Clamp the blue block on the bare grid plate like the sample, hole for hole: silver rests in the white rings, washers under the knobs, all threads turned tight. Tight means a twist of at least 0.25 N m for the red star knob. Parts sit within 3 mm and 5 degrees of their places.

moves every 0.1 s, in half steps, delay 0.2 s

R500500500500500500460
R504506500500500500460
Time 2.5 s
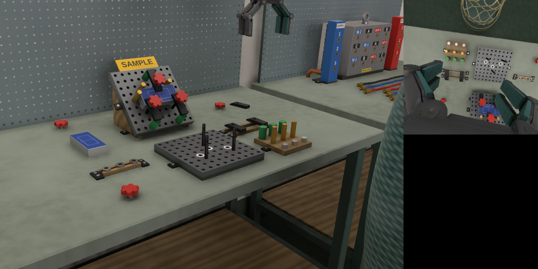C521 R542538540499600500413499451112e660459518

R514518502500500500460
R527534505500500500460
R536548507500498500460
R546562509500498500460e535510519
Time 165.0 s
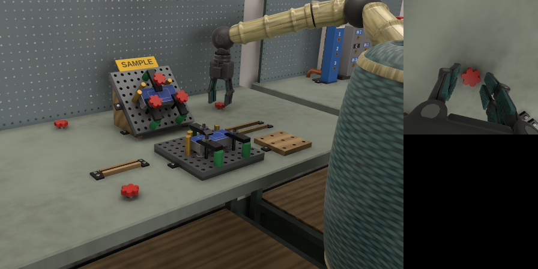C521 R519613637499600498590500457053e628523597

R499504498
R499502498
R499500498500500500460
R500498500500500500460
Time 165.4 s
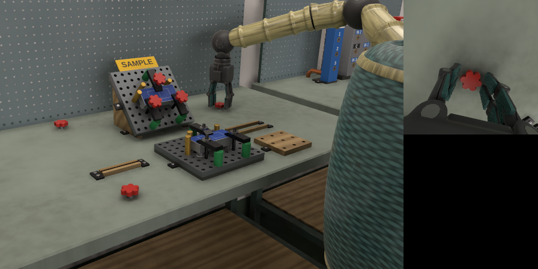C521 R519616637499600498590500457053e628524597

R500498500500500500460
R499500498502500499460
hold
R499500498500500500500
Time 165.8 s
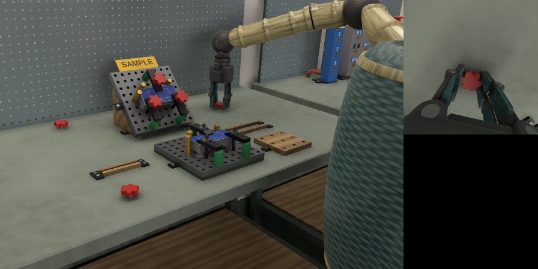C521 R519616637499600498590500457038e628524597

hold
hold
hold
R500484500e504500500
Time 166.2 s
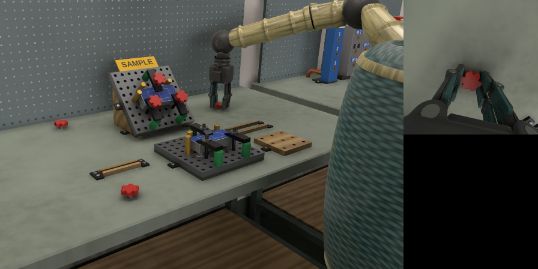C521 R519616637499600498590500457037e628524597

R501466497500498500500e510492498
R501446484500492500500e512476492
R501436464500484500500e515468491
R501444436500474500500e522468490
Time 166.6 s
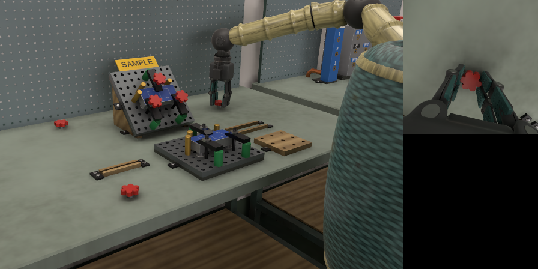C521 R519613637499600498590500457037e629523597

R502460411500466500500e526470490
R505474398499464498500e526472490
R505480394497464499500e523476492
R505484394497464499500e519482493
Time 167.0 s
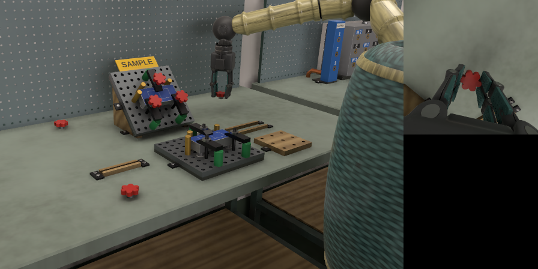C521 R519602624499600499597501474037e634516594

R505488394500464500500e514484493
R505490394500464500500
R505488392497464499500
R505488392497464499500e501486493
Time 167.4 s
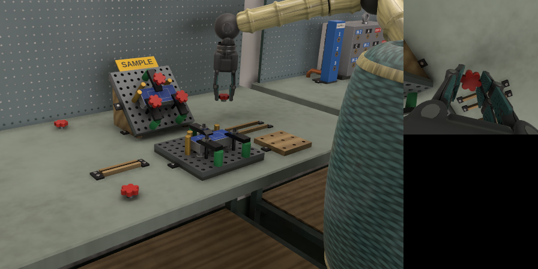C521 R521598604499600498600500498037e638511593

R505490394497464499500e497488495
R505490394498464501500e492488493
R505490392498464501500e487486491
R505490392499464498500e482486491
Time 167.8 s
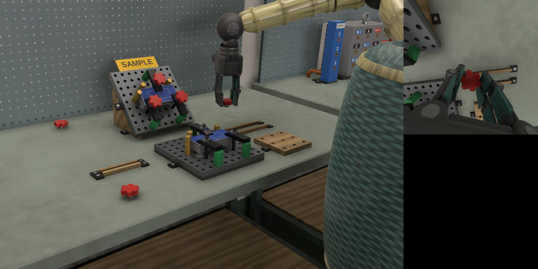C521 R522596578500600499596500528037e638507591

R505490394499464498500e477486489
R505488394498464501500e474484486
R505488392498466501500e470484488
R504488395497466499500e465486487
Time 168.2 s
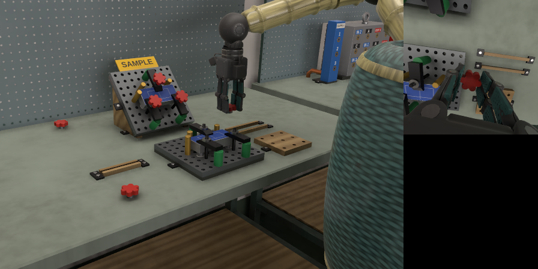C521 R523594555501600499585500553037e635504588

R503492402497466499500e462486485
R502492415498472501500e466488485
R504494432500478500500e471492489
R501500460500486500500
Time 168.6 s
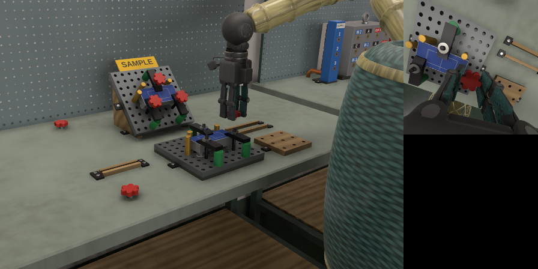C521 R524592535501600499570500571037e628500585

R500506480497492499500
R498508492
R499506498
hold
